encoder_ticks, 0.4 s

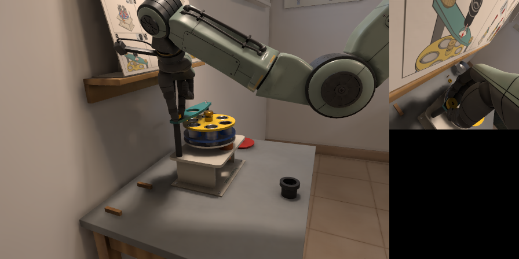R joints 8 33 87 -39 -109 65, 662 -201 223, 0 0 -100, 0 -100 0, 21, tips 16 35 148, 31 75 149, 9 75 150, -13 52 67. Torso joints 657. Camera 500 439 397, 17 -93 -32, -99 -15 -6
2137,2426,3040,1599,804,2789,21,16,35,148,31,75,149,9,75,150,-13,52,67,657

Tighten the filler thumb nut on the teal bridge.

2152,2385,3114,1653,869,2641,24,18,33,147,31,77,149,9,77,149,-13,52,67,657
